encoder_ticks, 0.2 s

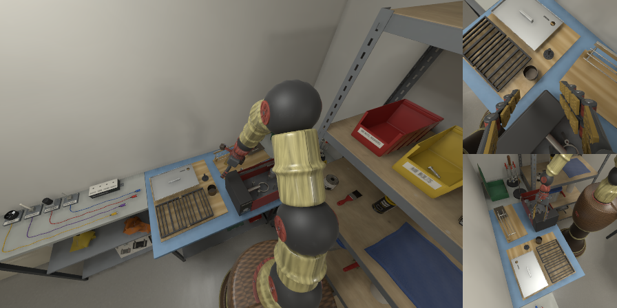R joints 6 22 15 112 47 27 79, 594 35 258, 22 31 -93, 81 -59 0, 76. Torso joints 412. Base. Camera 53 168 1050, 62 -19 -76, -29 -96 0
2113,2301,2222,3321,2581,2350,2943,76,412,0,0,2048

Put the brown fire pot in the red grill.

2055,2275,2237,3358,2671,2252,3052,76,412,0,0,2048
